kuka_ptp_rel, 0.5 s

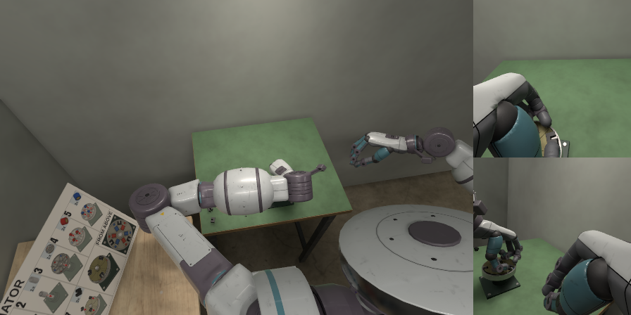R joints 50 76 -21 126 108 -46 -3, 564 -222 185, -8 50 -86, 75 60 28, 0, tips 20 51 153, 30 65 154, 5 64 154. L joints 98 39 -84 136 33 -101 127, 588 16 82, 17 -32 -93, -86 -52 2, 14, tips 24 -34 134, 26 -82 135, 8 -54 93. Torso joints 428. Base. Camera 45 285 1029, 58 -8 -81, -13 -99 0

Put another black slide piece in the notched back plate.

L: PTP_REL {A1 0.94, A2 -0.18, A3 1.78, A4 0.55, A5 2.10, A6 -1.32, A7 -0.49}
L: GRIP(12.6)
